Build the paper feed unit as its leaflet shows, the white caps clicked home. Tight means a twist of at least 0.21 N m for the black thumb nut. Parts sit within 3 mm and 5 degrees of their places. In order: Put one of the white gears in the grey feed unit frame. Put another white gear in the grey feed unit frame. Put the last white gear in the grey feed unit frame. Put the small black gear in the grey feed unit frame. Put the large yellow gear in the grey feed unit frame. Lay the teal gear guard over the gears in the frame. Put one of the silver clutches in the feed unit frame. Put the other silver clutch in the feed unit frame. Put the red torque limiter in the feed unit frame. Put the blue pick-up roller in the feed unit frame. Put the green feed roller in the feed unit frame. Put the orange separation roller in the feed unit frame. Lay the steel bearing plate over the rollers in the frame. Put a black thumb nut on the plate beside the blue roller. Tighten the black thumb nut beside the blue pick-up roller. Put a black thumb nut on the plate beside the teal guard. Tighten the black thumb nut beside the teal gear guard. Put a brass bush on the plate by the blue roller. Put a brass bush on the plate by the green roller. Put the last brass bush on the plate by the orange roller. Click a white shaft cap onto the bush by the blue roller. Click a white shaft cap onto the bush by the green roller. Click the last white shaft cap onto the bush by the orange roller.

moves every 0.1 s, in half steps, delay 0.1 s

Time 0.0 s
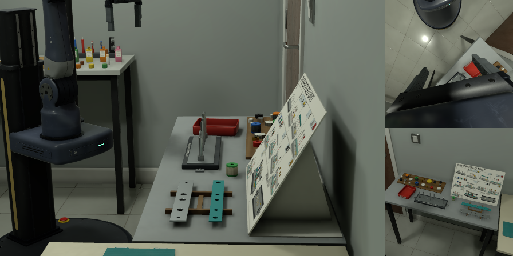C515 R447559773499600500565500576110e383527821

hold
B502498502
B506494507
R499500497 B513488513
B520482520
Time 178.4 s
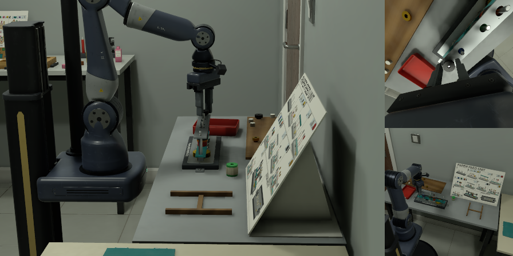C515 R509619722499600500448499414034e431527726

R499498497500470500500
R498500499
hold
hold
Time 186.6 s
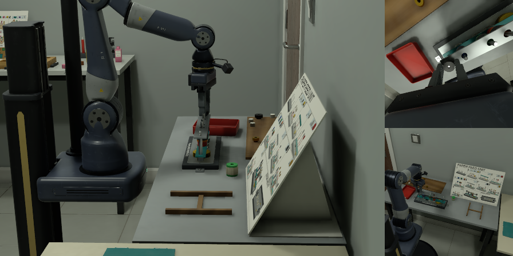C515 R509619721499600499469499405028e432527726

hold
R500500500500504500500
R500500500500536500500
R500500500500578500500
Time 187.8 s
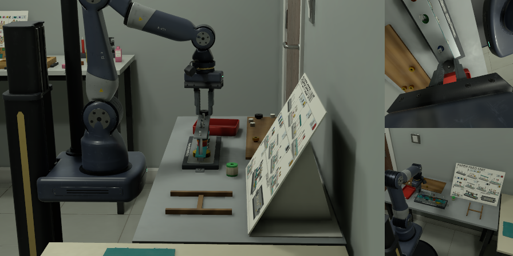C515 R509619721499600500405499532027e432527726

R500500500500606500500
R500500500498606499500
R500500500498608499500
R500500500501606498500
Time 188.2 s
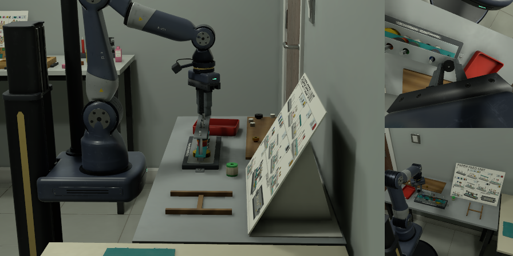C515 R509619721499600499458500591027e432527726

R500500500501606498500
R501500498500608500500
R501500498500608500500
R501500498498608499500
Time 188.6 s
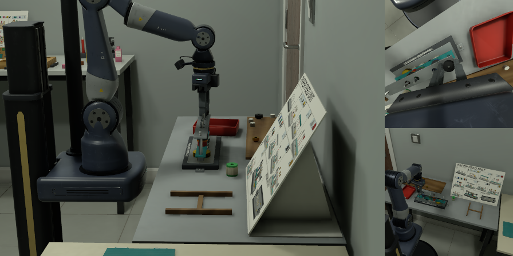C515 R509619722499600500535501594027e432527726

R501500498498608499500
R501500498499608497500
R501500498499608497500
R501500498500606500500
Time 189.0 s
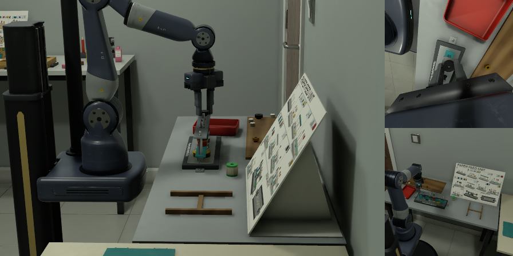C515 R509619722499600499592501539027e432527726

R501500498501606498500
R501500498499608497500
R500500500500586500500
R500500500500558500500
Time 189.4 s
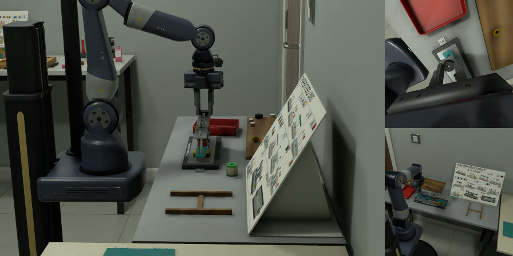C515 R509619721499600499593500464027e432527726

R500500500500540500500
R500500500500494500500
hold
hold
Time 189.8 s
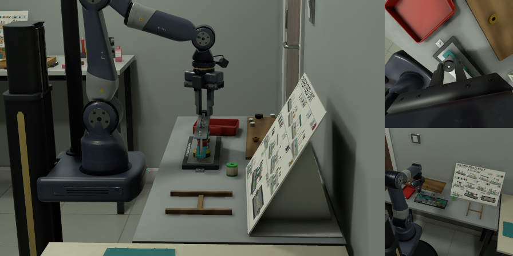C515 R509619722499600499588501452027e432527726

hold
hold
R498500499500504500500
R498500499500508500500
R498500499500512500500
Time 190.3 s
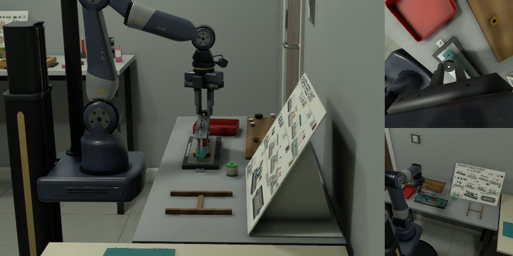C515 R509619722499600499587501451026e432527726

R498500499500514500500
R498500499500512500500
R498500499500512500500
hold
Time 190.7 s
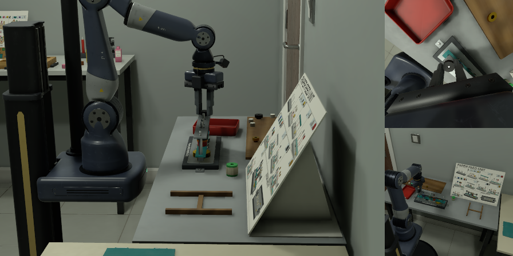C515 R509619722499600499584501446027e432527726

hold
R500500500500504500513
hold
hold
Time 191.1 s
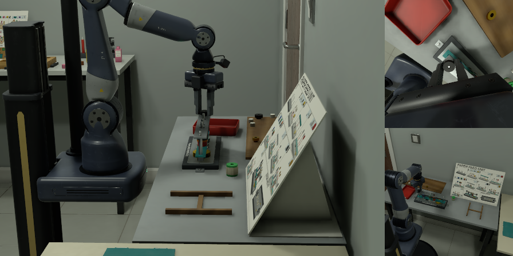C515 R509620722499600499582501443035e432527726

hold
R499496497
R498482499
R502468504500498500500
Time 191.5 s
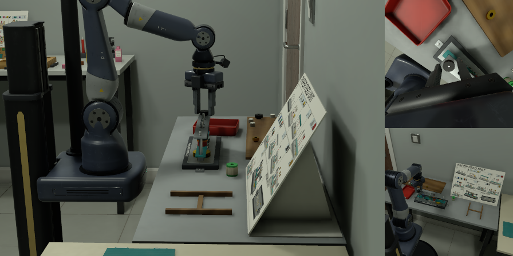C515 R509619721499600499582501443040e432527726

R516460523500492500500
R535462545500482500500
R555484569500468500500
R570510591502456501500
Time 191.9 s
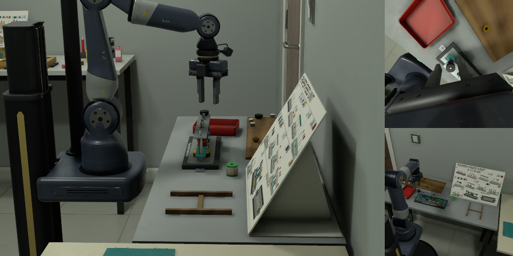C515 R516611731499600499589500454040e436527726

R577528601502446501500
R577532601501440498500
R576534600501438498500
R574534599503438499500
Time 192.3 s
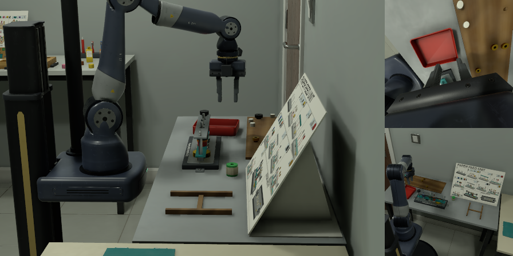C515 R530617750499600499599501490040e451529730

R575534597503440499500
R575532594501444498500
R567530587501452498500
R558526576503460499500
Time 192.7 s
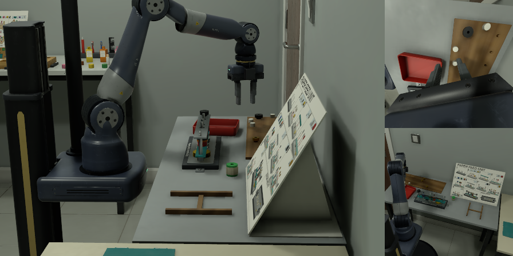C515 R546624771499600499595501532040e470537740

R546522561503470499500
R536516547501480498500
R527510532501488498500
R516506520
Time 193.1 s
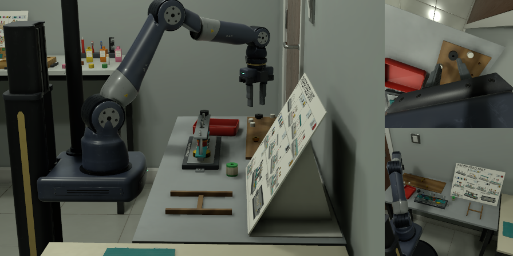C515 R555628784499600499586501551040e481545749

R506502509501498498500
hold
hold
hold
hold
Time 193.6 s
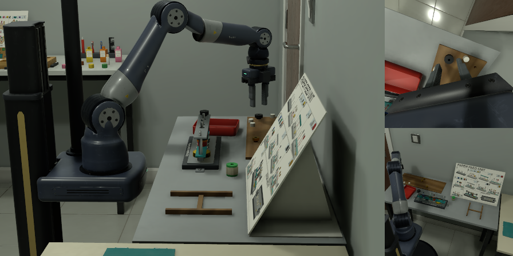C515 R557629786500600499585501552040e484547751

hold
R498498496
hold
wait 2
R499512497
